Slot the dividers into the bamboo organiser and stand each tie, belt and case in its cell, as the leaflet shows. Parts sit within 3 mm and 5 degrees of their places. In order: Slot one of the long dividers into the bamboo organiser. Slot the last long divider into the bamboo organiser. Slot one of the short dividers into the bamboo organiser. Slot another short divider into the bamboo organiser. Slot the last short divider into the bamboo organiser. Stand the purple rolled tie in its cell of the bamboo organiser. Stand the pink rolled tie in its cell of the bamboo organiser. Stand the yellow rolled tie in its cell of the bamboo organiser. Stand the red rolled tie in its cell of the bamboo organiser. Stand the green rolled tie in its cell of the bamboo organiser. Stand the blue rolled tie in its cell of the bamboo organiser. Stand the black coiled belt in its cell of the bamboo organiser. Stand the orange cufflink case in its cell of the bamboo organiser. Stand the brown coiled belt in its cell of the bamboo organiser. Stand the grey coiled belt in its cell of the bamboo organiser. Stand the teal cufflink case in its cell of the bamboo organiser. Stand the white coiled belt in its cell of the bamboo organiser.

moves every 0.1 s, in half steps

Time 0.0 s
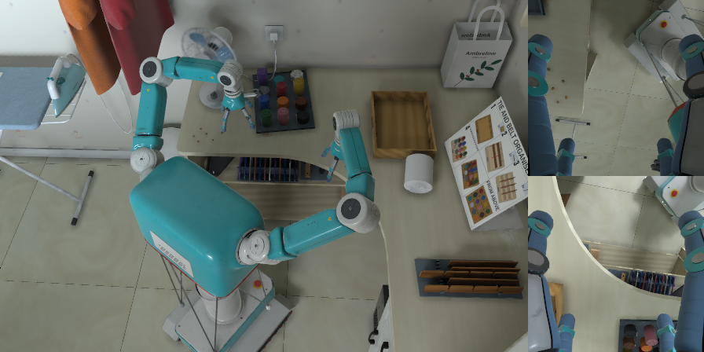C555 R542830489499600499422500563126t500427623i572500623m500572623r428500623e546789418 L452829547500600499578499437126t500573623i573500623m500427623r427500623e384791567

R499498499 L499498499
R488500513500496500500
R473506535500492500500
R457512561500488500500
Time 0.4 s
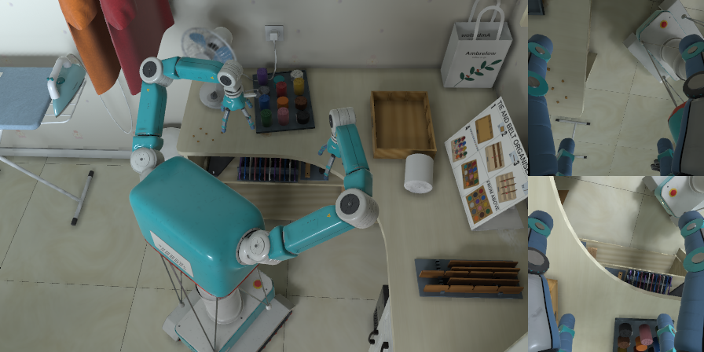C555 R539831494499600499420500560126t500427623i572500623m500572623r428500623e545788422 L452829547500600499578499437126t500573623i573500623m500427623r427500623e384791567

R445516580500484500500
R438518587500480500500
R438518587500480500500
R446516573501484499500
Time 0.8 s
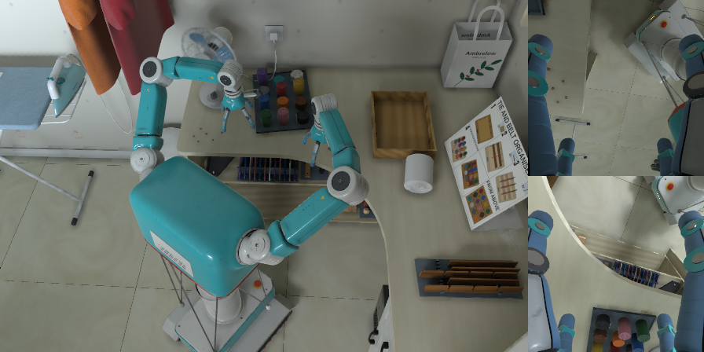C555 R526836512500600498412501548126t500427623i572500623m500572623r428500623e541788440 L452829547500600499578499437126t500573623i573500623m500427623r427500623e384791567

R459512552503488500500
R477504528
R490500510500498500500
hold
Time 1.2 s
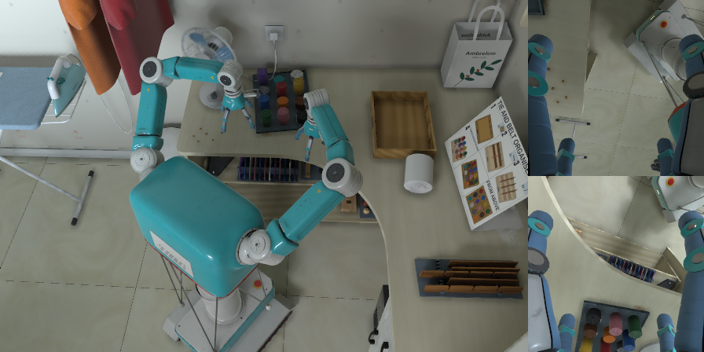C555 R522837518500600499410500544126t500427623i572500623m500572623r428500623e537789448 L452829547500600499578499437126t500573623i573500623m500427623r427500623e384791567

hold
R500496497
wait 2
R498494496
R498492496
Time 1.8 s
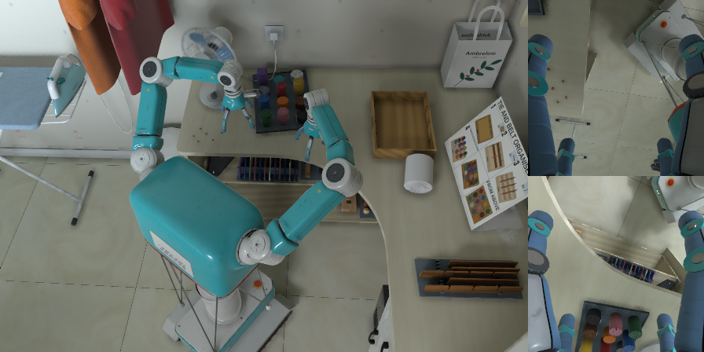C555 R522837518500600499410500544126t500427623i572500623m500572623r428500623e537789448 L452829547500600499578499437126t500573623i573500623m500427623r427500623e384791567

hold
hold
hold
B500500498
B500500492
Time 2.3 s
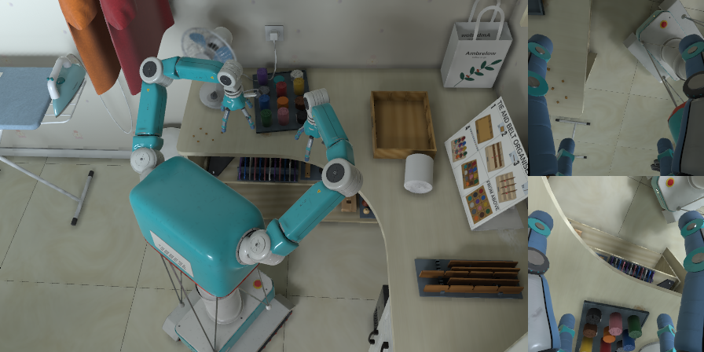C555 R522837517500600499410500545126t500427623i572500623m500572623r428500623e537789448 L452829547500600499578499437126t500573623i573500623m500427623r427500623e384791567

B500500481
B500500470
L501496496 B500499460
R501498499 B500497452
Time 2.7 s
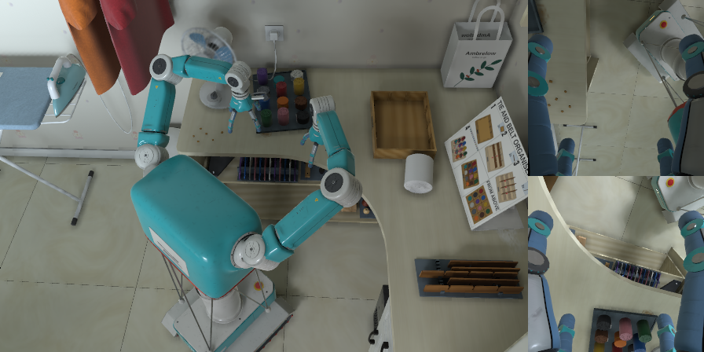C555 R527836508500600499415500553126t500427623i572500623m500572623r428500623e536789439 L461829544500600499572499430126t500573623i573500623m500427623r427500623e392791570

B501496444
R501498499 B501494438
R500498497 B501492433
B500490429
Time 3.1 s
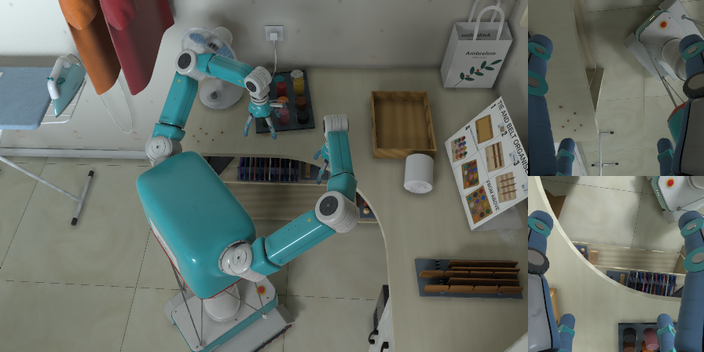C555 R536836488500600499427500568126t500427623i572500623m500572623r428500623e532789420 L478829536500600499557499418126t500573623i573500623m500427623r427500623e414791574

R501498499 L501498499 B500487426
B501484423
B501481425
B500479431
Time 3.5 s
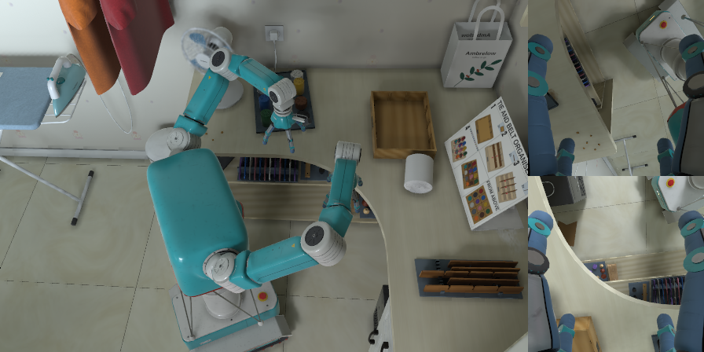C555 R542837461499600499445500584126t500427623i572500623m500572623r428500623e521789396 L497829522500600499535499406126t500573623i573500623m500427623r427500623e445791574

B500475433
B500473432
B499470438
B499468447
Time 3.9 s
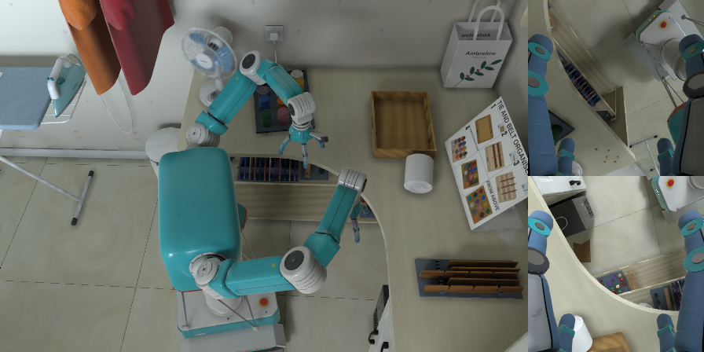C555 R542837437499600499465500594126t500427623i572500623m500572623r428500623e507789378 L511829506500600499514499401126t500573623i573500623m500427623r427500623e472791569

B499465454
B498462465
L500498500 B497460475
R496496504 B497459479
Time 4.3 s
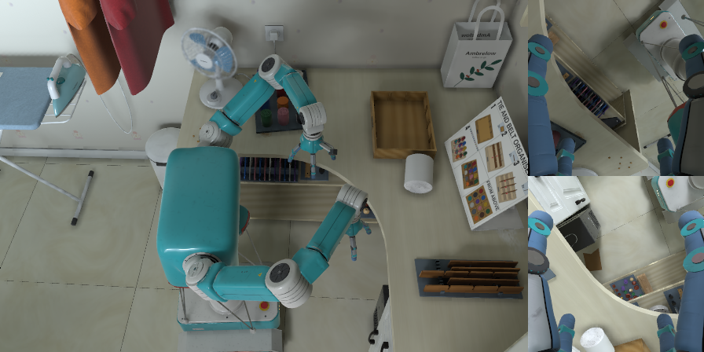C555 R541837424499600499477500597126t500427623i572500623m500572623r428500623e498789368 L518829497499600499502499400126t500573623i573500623m500427623r427500623e488791562

B497458485
B496456498
R499498504 B499456499
B508456487
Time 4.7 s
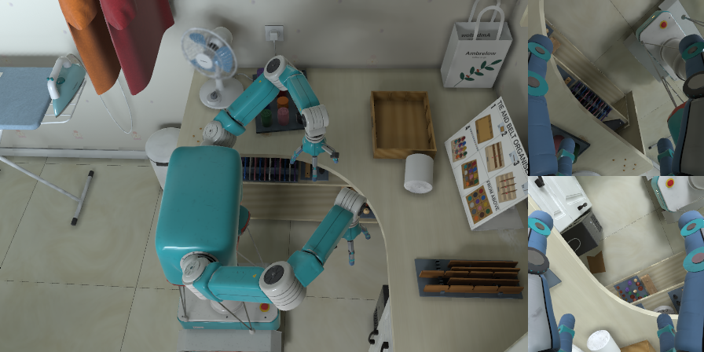C555 R540837421499600499479501598126t500427623i572500623m500572623r428500623e495789366 L520829495500600499499499400126t500573623i573500623m500427623r427500623e493791560

B521456489
B533456492
B543457487
B551456483
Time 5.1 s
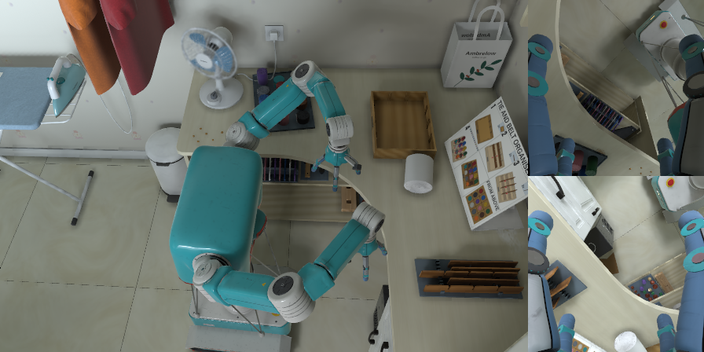C555 R553836407499600499490501600126t500427623i572500623m500572623r428500623e500789359 L541829482500600499488499401126t500573623i573500623m500427623r427500623e518791552

B558455479
B563455474
B568454471
R500498497 B570454471
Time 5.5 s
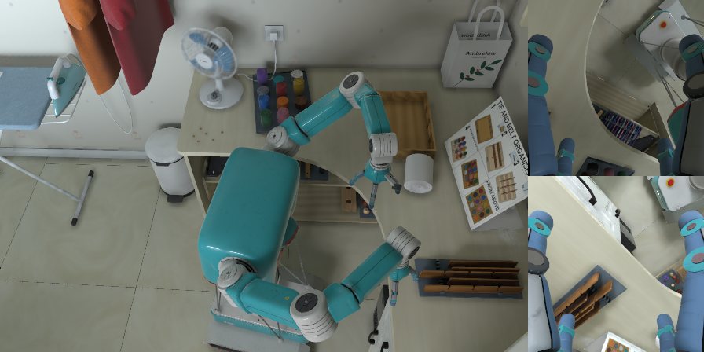C555 R573836388499600500504500600126t500427623i572500623m500572623r428500623e513789348 L571829464500600499474499403126t500573623i573500623m500427623r427500623e556791537

B569453473
B567452477
B564452481
B558451486
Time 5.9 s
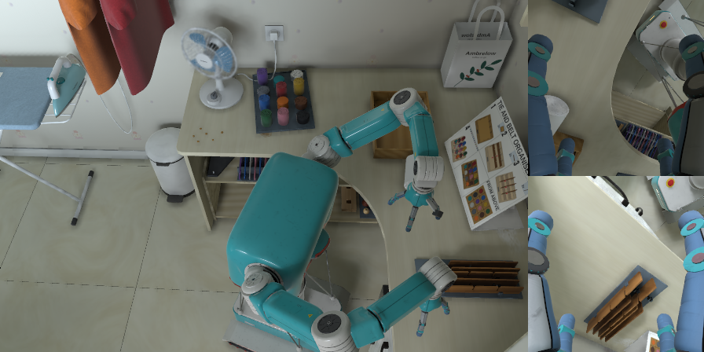C555 R589837367499600500518500598126t500427623i572500623m500572623r428500623e525789335 L598829443499600500462499408126t500573623i573500623m500427623r427500623e594791517

B549451492
B539450500
R493494504 B528450508
R496494504 B517449516
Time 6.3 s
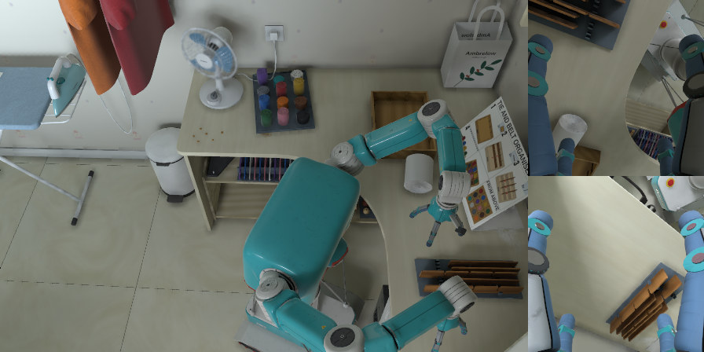C555 R596837357499600500523500597126t500427623i572500623m500572623r428500623e531789327 L609829432499600500456499410126t500573623i573500623m500427623r427500623e613791504

L494496503
hold
hold
hold
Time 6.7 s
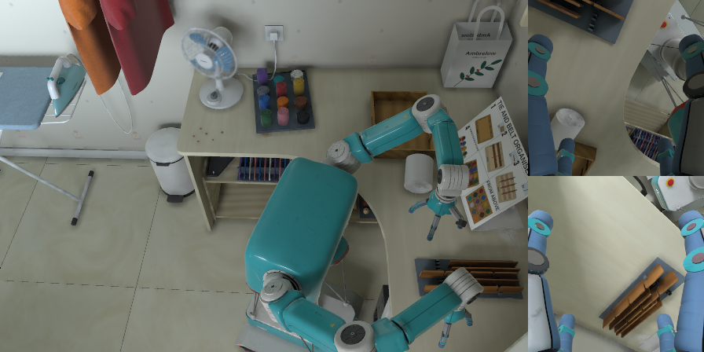C555 R601836362499600500518501598126t500427623i572500623m500572623r428500623e538789328 L610829437499600499461499408126t500573623i573500623m500427623r427500623e610791508

hold
hold
hold
hold
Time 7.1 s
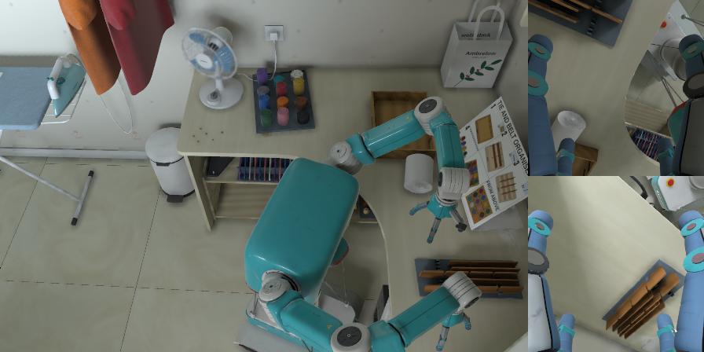C555 R599836360499600500520500598126t500427623i572500623m500572623r428500623e536789328 L610829435499600500459499409126t500573623i573500623m500427623r427500623e612791506

L518506489500506500500t500497500i497500500m500503500r503500500 B500500500
L542516476500510500500t500489500i489500500m500511500r511500500
L555528461500516500500t500488500i488500500m500512500r512500500
R502498507500498500500 L572532461500518500500t500490500i489500500m500511500r511500500
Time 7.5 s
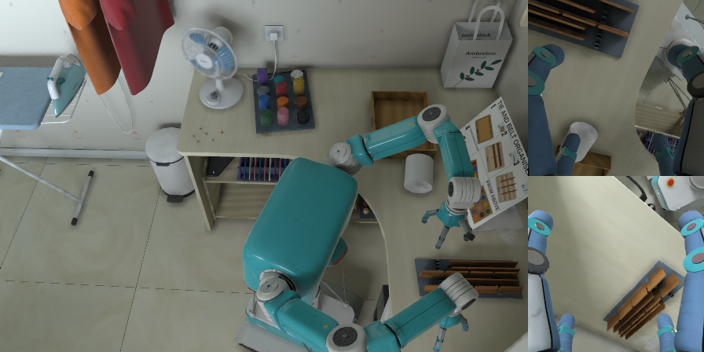C555 R598836359499600500521500598126t500427623i572500623m500572623r428500623e534789328 L619834429499600500451499413110t500562623i562500624m500438624r438500624e614794501

R507498510 L581544463500520500500t500493500i489500500m500511500r511500500
R500496503 L574546459500520497500t500495500i489500500m500511500r511500500
R491496497 L568550454500520497500t500495500i489500500m500511500r511500500
R494498495 L568558454501520499500t500494500i489500500m500511500r511500500
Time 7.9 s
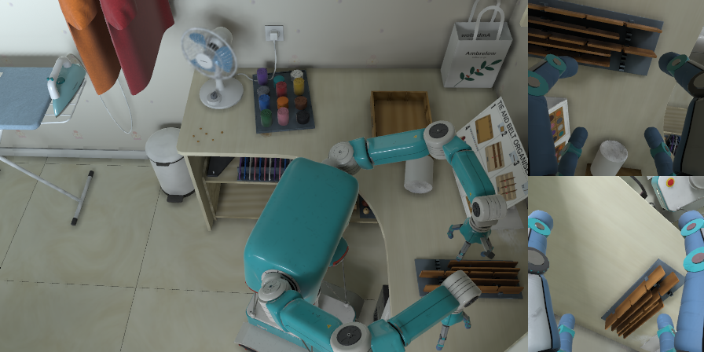C555 R599836360499600500520500598126t500427623i572500623m500572623r428500623e536789328 L636845420499600500439500421090t500554624i549500623m500451623r451500623e618802491

L565568457500518500500t500493500i489500500m500511500r511500500
L557574463499516499500t500492500i488500500m500512500r512500500
R496496502 L546580472499514499500t500491500i488500500m500512500r512500500e506544462
L536584479499510499500t500492500i488500500m500512500r512500500
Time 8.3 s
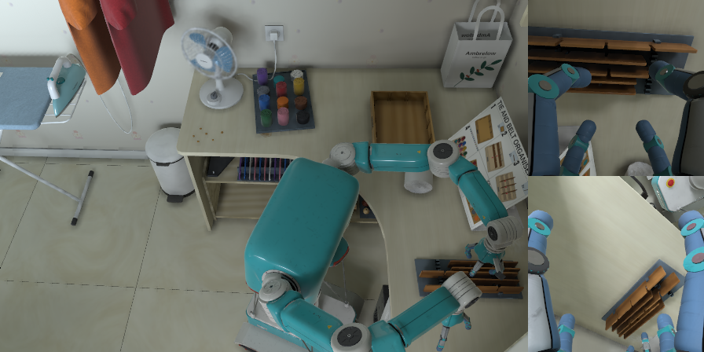C555 R599837360499600500520500598126t500427623i572500623m500572623r428500623e536789328 L648862413499600500431500428066t500544624i536500624m500464624r464500624e620812481

L526588484499508499500t500490500i487500500m500513500r513500500
L518586489t500488500i487500500m500513500r513500500
L508568494t500487499i487500499m500513499r513500499
L501544499500502500500t500487499i493500499m500507499r507500499
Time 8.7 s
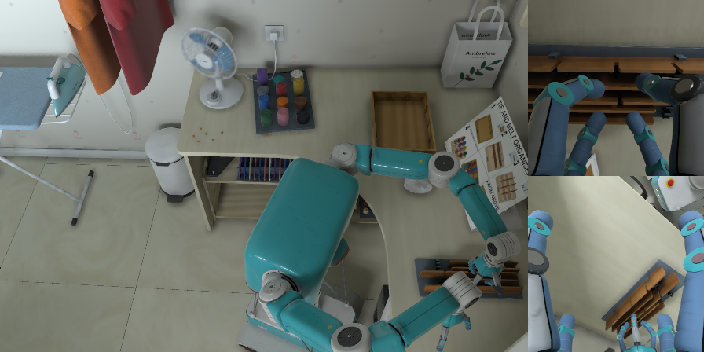C555 R599837360499600500520500598126t500427623i572500623m500572623r428500623e536789328 L651879411500600500429500430038t500530623i521500623m500479623r479500623e621822477

L497520500t500487500i494500500m500506500r506500500
Lt500489500i497500500m500503500r503500500
R497498500500502500500 Lt500495498i489500496m500511496r511500496
L500496500t500497500i499500500m500501500r501500500
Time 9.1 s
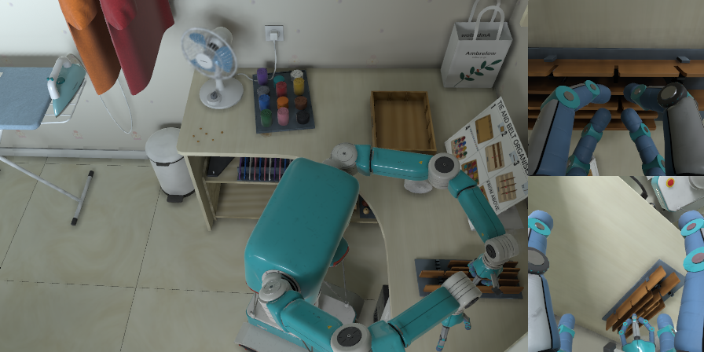C555 R599837360499600500520500598126t500427623i572500623m500572623r428500623e536789328 L651881411499600500428500430019t500518622i514500622m500486622r486500622e621823477

Lt500494497i491500496m500509496r509500496
Lt500487494i485500491m500515491r515500491
R499496501 Lt500500501i503500501m500497501r497500501
hold
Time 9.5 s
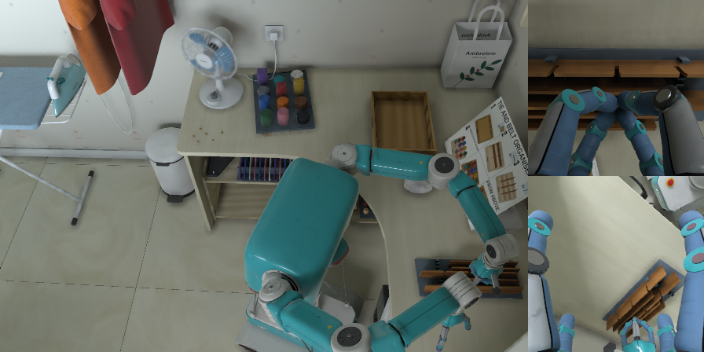C555 R599837360499600500521500598126t500427623i572500623m500572623r428500623e536789328 L651881411499600500428500430009t500513621i510500620m500490620r490500620e621823477

L496494502
Li505500502r495500502
Lm500498501
hold
